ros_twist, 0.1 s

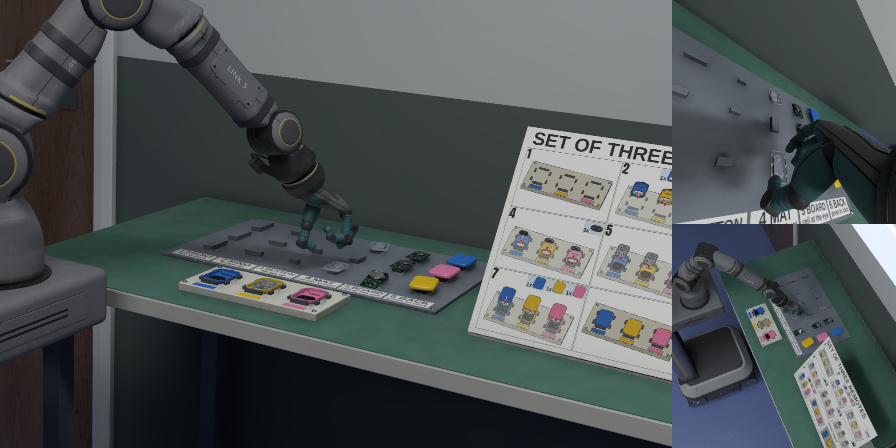R 472 -279 32, -1 2 -100, 82 -57 -2, 23, tips 14 15 91, 13 64 91, 5 36 63. Base. Camera -993 -1041 503, 86 44 -25, 47 -88 6

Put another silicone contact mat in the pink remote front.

twist: {linear: {x: 0.248, y: -0.032, z: -0.002}, angular: {x: -0.02, y: 0.01, z: -0.98}}
gripper: {position: 0.023}
thumb: {thumb_x: 0.000, thumb_y: 0.000, thumb_z: 0.000}
index: {index_x: 0.000, index_y: 0.000, index_z: 0.000}
middle: {middle_x: 0.000, middle_y: 0.000, middle_z: 0.000}
cmd_vel: {linear: {x: 0.000, y: 0.000}, angular: {z: 0.00}}
